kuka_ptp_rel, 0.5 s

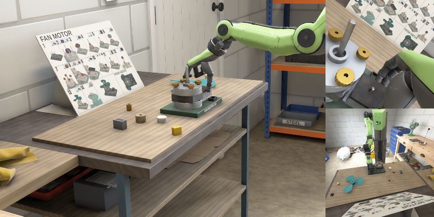R joints 35 -12 61 -61 -16, 662 -13 69, 1 1 -100, 94 34 1, 47, tips 15 11 124, 24 74 125, 7 74 125, -10 43 56. Torso joints 790. Base. Camera -491 1146 491, 72 -63 -29, -66 -75 -4

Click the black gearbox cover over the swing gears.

PTP_REL {A1 -0.15, A2 -0.06, A3 0.27, A4 -0.08, A5 -0.05}
GRIP(64.7)
SET_thumb({thumb_x 0.2, thumb_y -11.2, thumb_z 0.5})
SET_index({index_x 0.2, index_y 13.8, index_z 0.6})
SET_middle({middle_x 0.3, middle_y 14.3, middle_z 0.7})
SET_ring({ring_x 0.0, ring_y -1.6, ring_z 4.5})
